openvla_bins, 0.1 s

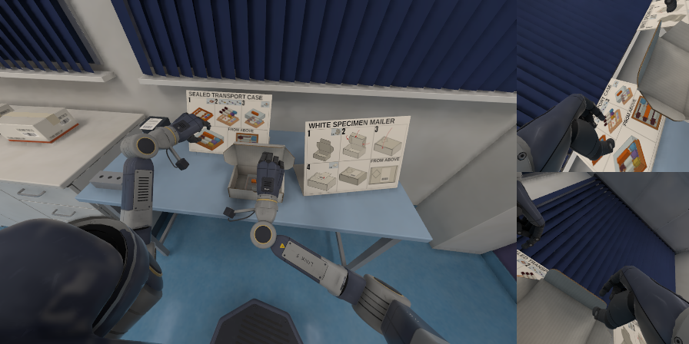R 27 -39 570, 12 -51 85, 3 -86 -52, 13, tips 15 27 125, 15 66 125, 6 43 75, -10 40 66, -21 39 59. L -206 -145 646, 9 -2 100, -65 76 7, 23, tips 15 -20 124, 15 -74 126, 6 -43 74, -10 -41 66, -21 -39 60. Base. Head 19 46. Camera 599, 0 -69 -73

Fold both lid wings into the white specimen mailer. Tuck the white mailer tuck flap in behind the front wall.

131 127 128 125 128 125 36 128 128 128 128 129 128 128 128 128 128 128 128 128 128 128 130 128 128 128 128 128 62 128 129 128 128 128 128 128 128 128 128 128 128 128 128 128 128 128 128 128 128
